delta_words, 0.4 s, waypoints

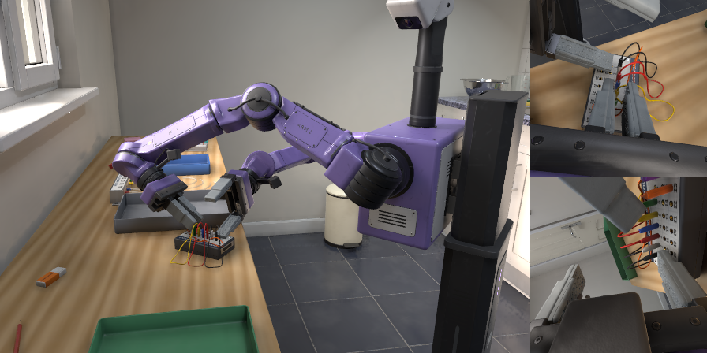R -104 372 931, -42 28 -86, 17 96 23, 89. L -163 392 950, 72 58 -38, -46 0 -89, 14. Camera 459, 0 29 96, 100 0 0

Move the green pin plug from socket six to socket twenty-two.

R left 2 down 16 near 2 tipaway 1 tipright 2 open 5 L left 2 down 4 near 1 tipaway 0 close 14
